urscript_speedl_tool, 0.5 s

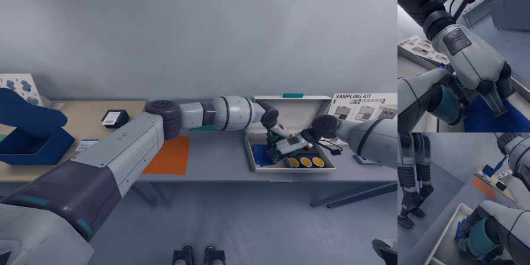R 410 622 342, 0 100 0, -100 0 -2, 0, tips 22 51 151, 31 69 154, 6 68 153. L 414 621 430, 0 100 0, -100 0 -1, 0, tips 22 -48 153, 32 -65 155, 6 -60 153. Base. Head 0 50. Camera 672, 0 77 64, 100 0 0

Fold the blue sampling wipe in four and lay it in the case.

speedl(in_tool([0.000, -0.005, 0.001, 0.00, 0.00, 0.00]), a=5) # right
rq_move(255) # right
set_thumb([-0.005, -0.048, 0.018]) # right
set_index([0.002, 0.036, 0.012]) # right
set_middle([-0.002, 0.024, 0.007]) # right
speedl(in_tool([0.000, -0.005, -0.001, 0.00, 0.00, 0.00]), a=5) # left
rq_move(255) # left
set_thumb([-0.003, 0.049, 0.018]) # left
set_index([0.002, -0.043, 0.015]) # left
set_middle([-0.001, -0.032, 0.008]) # left
set_base([0.000, 0.000, 0.000])
set_head([0.00, 0.00])
